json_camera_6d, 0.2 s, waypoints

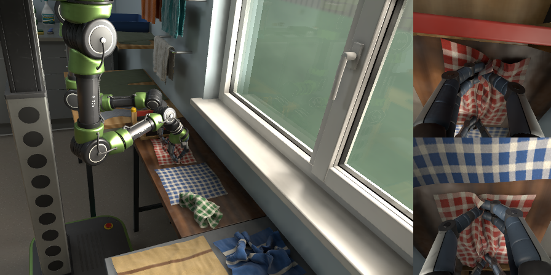R -133 94 1479, -10 87 48, -91 12 -41, 0, tips 0 -7 145, 12 4 146, -12 6 146. L -199 13 1611, -10 87 48, 90 -12 41, 0, tips 0 7 145, 12 -3 146, -12 -4 146. Base. Camera 822, 10 -87 -48
{"right": {"position": [-0.133, 0.094, 1.479], "rotation": [0.413, 0.477, -0.776, -0.905, 0.122, -0.407], "gripper": 0.000, "thumb": [0.000, -0.007, 0.145], "index": [0.012, 0.004, 0.146], "middle": [-0.012, 0.006, 0.146]}, "left": {"position": [-0.199, 0.013, 1.611], "rotation": [-0.414, -0.476, 0.776, 0.905, -0.121, 0.408], "gripper": 0.000, "thumb": [0.000, 0.007, 0.145], "index": [0.012, -0.003, 0.146], "middle": [-0.012, -0.004, 0.146]}, "base": [0.000, 0.000, 0.000]}

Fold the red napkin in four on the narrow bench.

{"right": {"position": [-0.131, 0.079, 1.469], "rotation": [0.413, 0.476, -0.777, -0.905, 0.120, -0.408], "gripper": 0.000, "thumb": [0.000, 0.022, 0.125], "index": [0.012, -0.019, 0.133], "middle": [-0.012, -0.019, 0.132]}, "left": {"position": [-0.198, -0.002, 1.603], "rotation": [-0.414, -0.478, 0.775, 0.904, -0.119, 0.410], "gripper": 0.000, "thumb": [0.000, -0.024, 0.124], "index": [0.012, 0.019, 0.132], "middle": [-0.012, 0.020, 0.132]}, "base": [0.000, 0.000, 0.000]}
